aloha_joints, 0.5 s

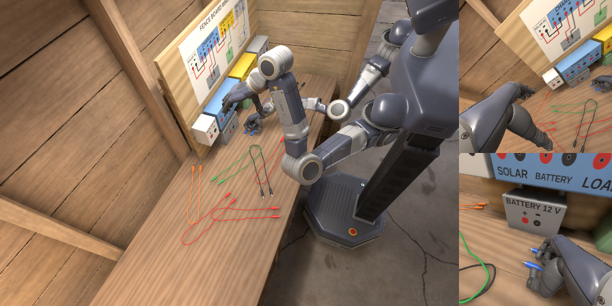R joints -53 54 79 58 -15 -47 -12, 621 72 10, 0 51 -86, 100 -1 -1, 10, tips 18 29 106, 18 65 108, 6 44 74, -10 40 66, -22 39 60. L joints 51 98 -31 81 69 -116 19, 492 333 481, 0 0 -100, -100 0 0, 96, tips 15 12 123, 21 -106 124, 4 -106 125, -13 -107 122, -28 -104 102. Torso joints 636. Base. Camera 201 833 1047, 37 -46 -81, -88 -44 -16
[0.896, 1.717, -0.547, 1.411, 1.199, -2.016, 0.332, 1.00, 0.015, 0.012, 0.123, 0.021, -0.106, 0.124, 0.004, -0.106, 0.125, -0.013, -0.107, 0.122, -0.028, -0.104, 0.102, -0.920, 0.939, 1.376, 1.005, -0.264, -0.814, -0.212, 0.10, 0.018, 0.029, 0.106, 0.018, 0.065, 0.108, 0.006, 0.044, 0.074, -0.010, 0.040, 0.066, -0.022, 0.039, 0.060, 0.636, 0.000, 0.000, 0.000]

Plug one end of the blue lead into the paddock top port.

[0.894, 1.717, -0.549, 1.406, 1.197, -2.013, 0.329, 1.00, 0.015, 0.012, 0.123, 0.021, -0.106, 0.124, 0.004, -0.106, 0.125, -0.013, -0.107, 0.122, -0.028, -0.104, 0.102, -0.940, 0.904, 1.387, 1.006, -0.229, -0.788, -0.224, 0.11, 0.017, 0.029, 0.106, 0.017, 0.065, 0.108, 0.006, 0.044, 0.074, -0.010, 0.040, 0.066, -0.021, 0.039, 0.060, 0.636, 0.000, 0.000, 0.000]
